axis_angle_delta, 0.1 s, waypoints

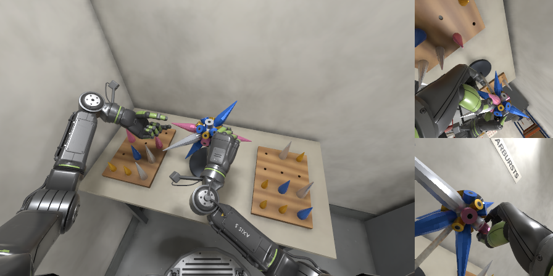R 467 -64 947, 75 -41 -52, 53 -8 84, 10, tips 15 31 124, 15 68 125, 7 45 63, -10 43 56, -22 42 51. L 530 143 947, -8 -100 4, -15 6 99, 21, tips 15 -22 124, 15 -72 125, 6 -44 74, -10 -40 66, -21 -39 60. Base. Head 0 52. Camera 97 1 1417, 61 0 -79, 0 -100 0

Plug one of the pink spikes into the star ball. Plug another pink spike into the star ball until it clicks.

right position: 0.1 0.1 0.0; gripper: 0.0; thumb: 0.2 1.2 -0.4; index: 0.2 -1.3 -0.3; middle: 0.0 0.0 0.0; ring: 0.0 -0.1 0.0; little: 0.1 0.0 0.1
left position: 0.0 0.1 0.0; rotation: -0.23 -0.10 0.97 0.2; gripper: 2.0; thumb: 0.0 -0.1 0.0; index: 0.0 0.0 0.0; middle: 0.0 0.0 0.0; ring: 0.0 0.1 0.0; little: 0.1 0.0 -0.1
base: 0.0 0.0 0.0
head: 0.0 0.1
